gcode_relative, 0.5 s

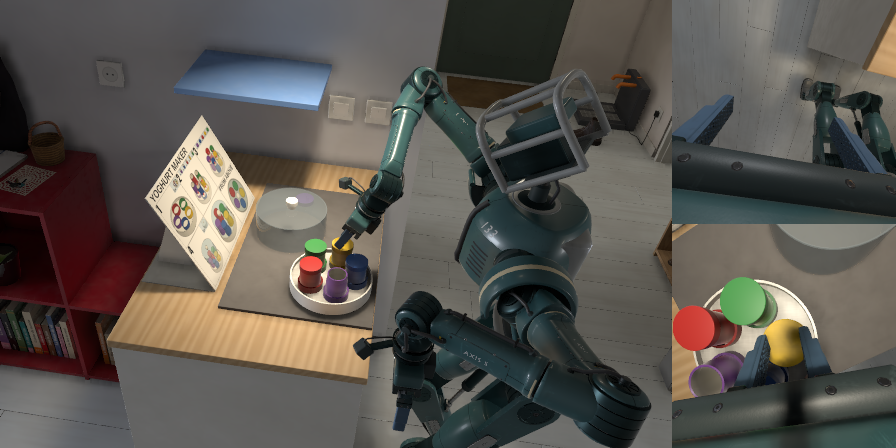R 429 -95 127, 42 -11 -90, -27 -96 0, 34. L 271 395 177, 0 0 -100, 0 -100 0, 110. Base. Camera 369 1082 1065, 6 -80 -60, -99 -13 7

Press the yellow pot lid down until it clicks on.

T1 G91 G1 X23.3 Y-50.6 Z45.6 A-1.3 B-4.6 C2.4 S70.9
